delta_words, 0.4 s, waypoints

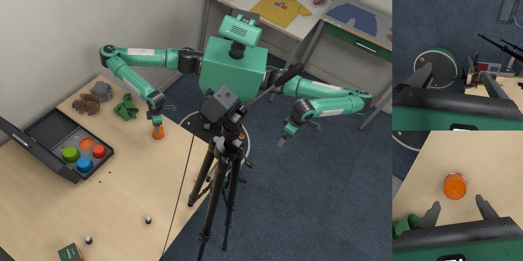R -79 1316 959, -1 100 0, 26 0 -96, 77. L 548 1127 800, 0 100 1, -64 0 -77, 110. Base. Camera 1418, 9 81 58, 99 -11 0

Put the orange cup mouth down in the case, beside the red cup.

R right 14 down 34 away 7 tipaway 0 close 3 L right 0 tipaway 0 B500500500
